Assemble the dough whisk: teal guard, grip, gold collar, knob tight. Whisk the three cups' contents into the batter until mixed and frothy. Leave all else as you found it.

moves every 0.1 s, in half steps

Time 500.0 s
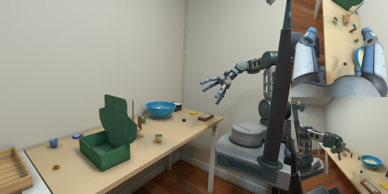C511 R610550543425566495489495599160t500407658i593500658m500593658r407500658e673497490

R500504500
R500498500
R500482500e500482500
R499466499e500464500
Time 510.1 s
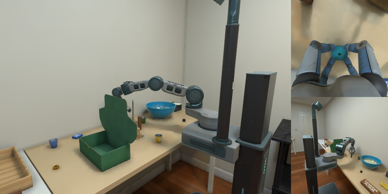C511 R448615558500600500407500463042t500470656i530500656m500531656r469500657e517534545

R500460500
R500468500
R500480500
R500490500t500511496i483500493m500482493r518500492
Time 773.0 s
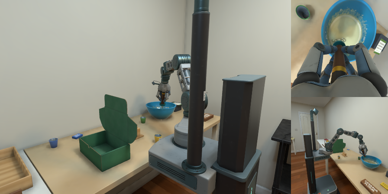C511 R536576612497594533591488541020t500478656i520500657m500518657r482500657e560500527

Ri465496476r536496473
R502502507i465496476r536496473
R509514535511502497500i465496476r536496473
R517528567524504492500i465496476r536496473
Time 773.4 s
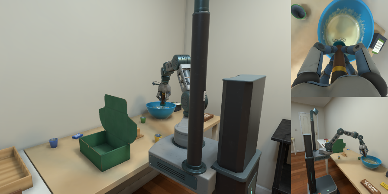C511 R537577616499592538591485539020t500479656i520500657m500518657r482500657e559500528

R519532580527506492500i465496476r536496474
R516522571525504493500i465496476r536496474
R503506527510500498500i465496476r536496473
R486494477492498503500i465496476r536496473
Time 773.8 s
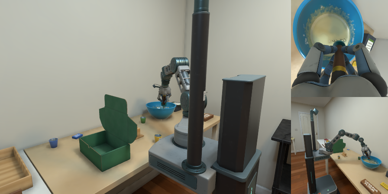C511 R540581625503588548591478535020t500478656i520500657m500518657r482500657e557504532

R482486448480496507500i465496476r536496473
R483486447479496505500i465496476r536496473
R497496473i465496476r536496473
R509504508500502497500i465496476r536496473e489488476
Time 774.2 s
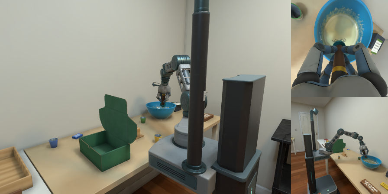C511 R538579616500592538591484539020t500479656i520500657m500518657r482500657e558501528

R519514544514504494500i465496476r536496473
R523518570524504492500i465496476r536496473
R516516566522504493500i465496476r536496473
R506510546514502497500i465496476r536496473
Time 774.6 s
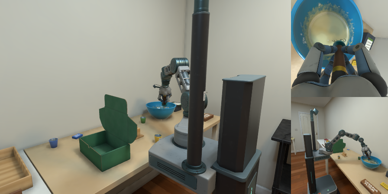C511 R541582628505586550591475533020t500478656i520500657m500518657r482500657e557505532

R493498505501498501500i465496476r536496473
R483490465489496506500i465496476r536496473
R479484440479496508500i465496476r536496473
R483486436473496508500i465496476r536496473
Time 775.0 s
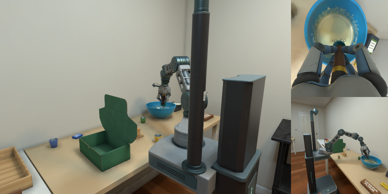C511 R538579619501590543591482538020t500478656i520500657m500518657r482500657e558503530

R493492461482498505500i465496476r536496473
R504500493494502500500i465496476r536496473
R514510535511504494500i465496476r536496473
R520518564521504492500i465496476r536496473
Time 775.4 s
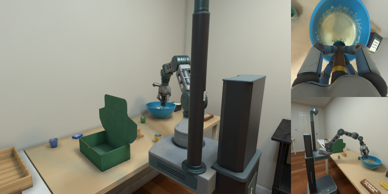C511 R539579620502590543591480536020t500479656i520500657m500518657r482500657e558502529

R517518570522502493500i465496476r536496473
R508514556517502496500i465496476r536496473
R494502516506500500500i465496476r536496473
R482494478493496505500i465496476r536496473
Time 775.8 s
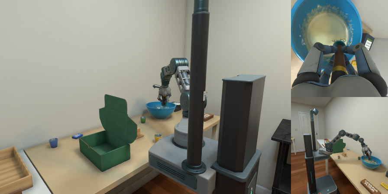C511 R540581627504587550591476534020t500478656i520500657m500518657r482500657e557505533

R478486447482494508500i465496476r536496473
R482486437475496510500i465496476r536496473e503466452
R487490455480498507500i465496476r536496473
R501496484492500500500i465496476r536496473
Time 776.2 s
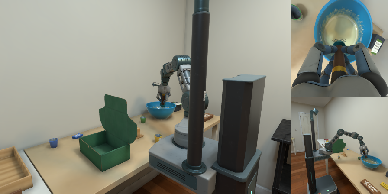C511 R537578616499592538591485539020t500479656i520500657m500518657r482500657e559502528

R511508526507502495500i465496476r536496473
R518516560520504493500i465496476r536496473
R519518571522504493500i465496476r536496473
R514514564521502495500i465496476r536496473
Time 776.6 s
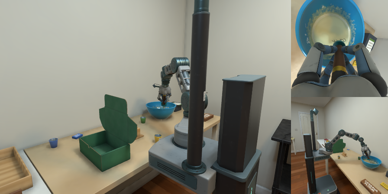C511 R540581626503587549591477535020t500479656i520500657m500518657r482500657e558504532

R500506527510500498500i465496476r536496473
R489496485494498503500i465496476r536496473
R479482440479496508500i465496476r536496473
R479476416468496509500i465496476r536496473
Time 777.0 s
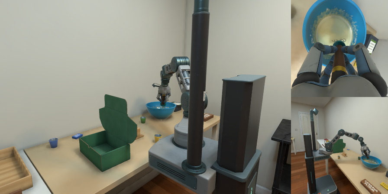C511 R538579620500590543591482538020t500478656i520500657m500518657r482500657e558503530

R485476430472496507500i465496476r536496473
R494482462483498504500i465496476r536496473
R499492489i465496476r536496473
R500496500i465496476r536496473
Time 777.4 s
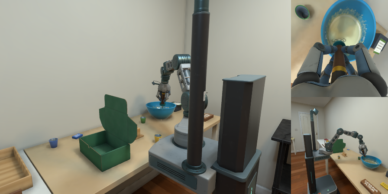C511 R536576612498594534591488540020t500479656i520500657m500518657r482500657e560500527

Ri465496476r536496473
R500502503499500501500i465496476r536496473
Ri465496476r536496473
Ri465496476r536496473
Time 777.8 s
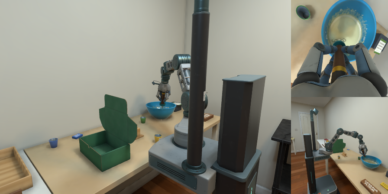C511 R536576611497594533591489540020t500479656i520500657m500518657r482500657e560500527

Ri465496476r536496473
R497502506i465496476r536496473
R486504509500498506500i465496476r536496473
R475506510501496511500i465496476r536496473
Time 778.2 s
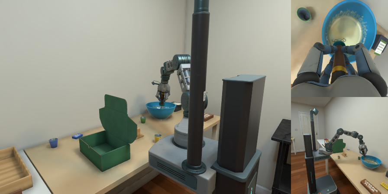C511 R534576612494594533591491541020t500479656i520500657m500518657r482500657e560500527

R492502503499498504500i465496476r536496473
R517496496497502492500i465496476r536496473
R541502508501508482500i465496476r536496473
R551516527509510476500i465496476r536496473
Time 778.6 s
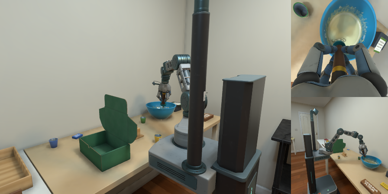C511 R539576613502594534591484538020t500479656i520500657m500518657r482500657e559500527

R528526561521506486500i465496476r536496473
R488528584530498503500i465496476r536496473
R446520568524490522500i465496476r536496473e497504494
R421508531511484532500i465496476r536496473
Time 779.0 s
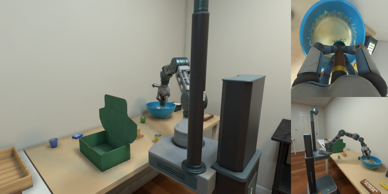C511 R535581625496588548591483538020t500478656i520500657m500518657r482500657e558504532

R431488475493484531500i465496476r536496473
R456476435478488521500i465496476r536496473
R504474430475498501500i465496476r536496473
R542480449477506484500i465496476r536496473
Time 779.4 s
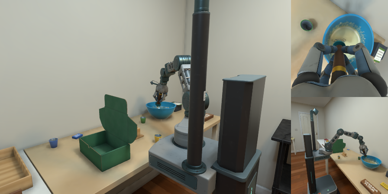C511 R530577613487592536590496543020t500479656i520500657m500518657r482500657e561501528

R560498487489510474500i465496476r536496473
R562514524504512471500i465496476r536496473
R537526563522508482500i465496476r536496473
R501530591532502497500i465496476r536496473
